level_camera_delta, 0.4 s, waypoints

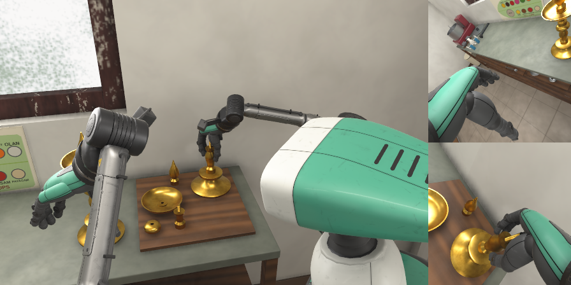R -17 649 1051, 1 100 0, -61 1 79, 37, tips 14 21 124, 24 72 125, 6 74 125, -10 41 59, -22 40 53. L -219 431 488, 0 100 0, 94 0 -35, 96, tips 15 12 123, 21 -106 124, 4 -106 125, -13 -107 122, -28 -104 102. Base. Camera 1568, 0 50 87, 100 1 0

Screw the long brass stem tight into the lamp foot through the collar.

R500500500500482501501t501500500i500500500m500500500r500499506l501499505 L500500500500500500500 B500500500
